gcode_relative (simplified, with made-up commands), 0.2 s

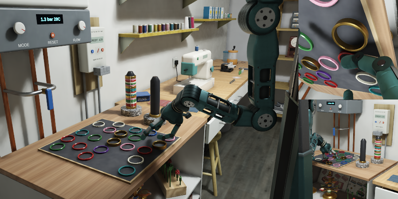R 403 -13 55, 44 4 -90, -29 95 -10, 95, tips 0 -81 153, -2 -1 143, -73 42 153. Base. Camera 224 960 523, 21 -93 -30, -98 -22 0

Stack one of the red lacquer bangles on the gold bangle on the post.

G91 G1 X1.7 Y40.0 Z-5.1 A0.2 B-0.1 C1.0 S95.9
